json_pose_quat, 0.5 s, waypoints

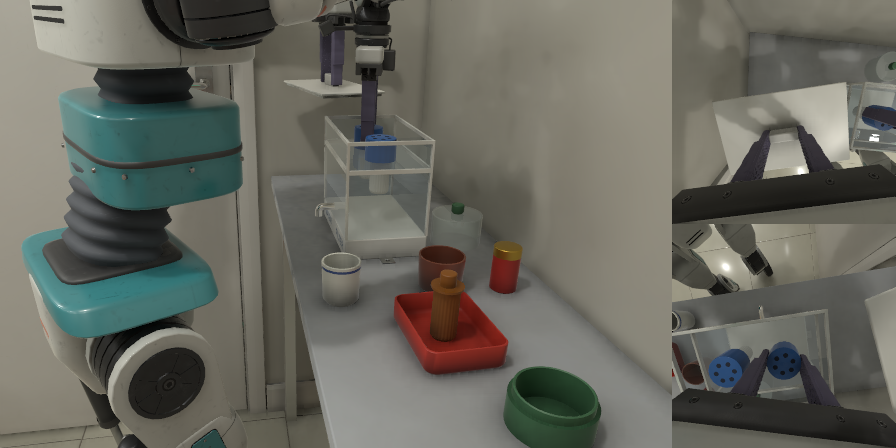R 482 42 191, 0 0 -100, 70 72 0, 54. L 555 263 271, 0 0 -100, -23 -97 0, 49. Base. Camera -216 -767 420, 57 74 -37, 80 -60 2
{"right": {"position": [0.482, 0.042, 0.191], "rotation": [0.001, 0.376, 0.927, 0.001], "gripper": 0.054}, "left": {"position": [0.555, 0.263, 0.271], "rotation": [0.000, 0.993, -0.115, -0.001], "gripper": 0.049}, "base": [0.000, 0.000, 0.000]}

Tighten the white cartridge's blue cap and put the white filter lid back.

{"right": {"position": [0.483, 0.041, 0.191], "rotation": [0.002, 0.434, 0.901, 0.000], "gripper": 0.072}, "left": {"gripper": 0.039}}
